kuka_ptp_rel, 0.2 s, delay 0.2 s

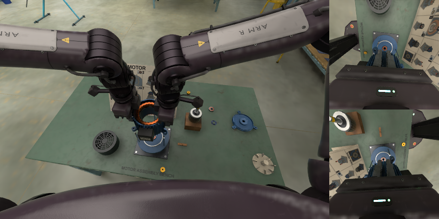R joints 117 17 -108 116 -70 20 109, 375 -25 1041, -2 -1 -100, -98 21 2, 12. L joints 121 34 -116 121 -71 18 76, 400 117 1043, 0 1 -100, 99 -15 0, 12. Torso joints 780. Base. Camera 129 -4 1479, 57 -2 -82, -3 -100 0

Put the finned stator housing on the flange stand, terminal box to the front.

R: PTP_REL {A1 0.03, A2 0.06, A3 0.06, A4 0.16, A5 -0.01, A6 -0.03, A7 0.11}
R: GRIP(12.0)
L: PTP_REL {A1 0.04, A2 -0.04, A3 0.09, A4 0.11, A5 -0.03, A6 0.02, A7 0.16}
L: GRIP(11.9)
